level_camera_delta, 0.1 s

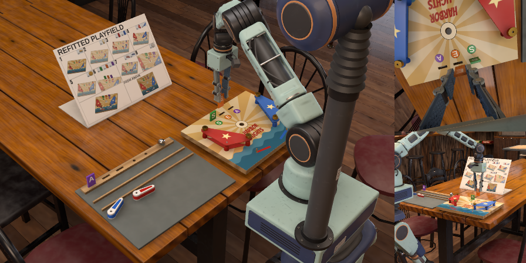R 87 1035 1557, 0 100 -1, -69 -1 -72, 27. Base. Camera 1154, 0 61 79, 100 0 0

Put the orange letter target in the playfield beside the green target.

R504518504501500500492 B500500500
